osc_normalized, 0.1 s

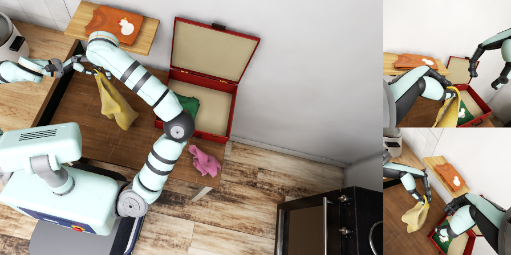R 440 -29 1295, -20 2 -98, 97 17 -19, 35, tips 13 16 104, 17 63 105, 3 63 105. L 453 34 1247, -1 -89 -45, -100 1 0, 0, tips 13 -32 105, 19 -45 106, 3 -42 105. Base. Camera -6 -322 2036, 40 -2 -92, 23 -97 12

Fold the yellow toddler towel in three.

[0.004, -0.054, -0.002, 0.070, -0.019, -0.023, 0.07, 0.000, 0.000, 0.000, 0.001, 0.006, 0.000, 0.000, 0.000, 0.000, 0.001, 0.006, 0.009, 0.007, 0.000, 0.000, 1.00, 0.000, 0.000, 0.000, 0.000, 0.000, 0.000, 0.000, 0.000, 0.000, 0.000, 0.000, 0.000]
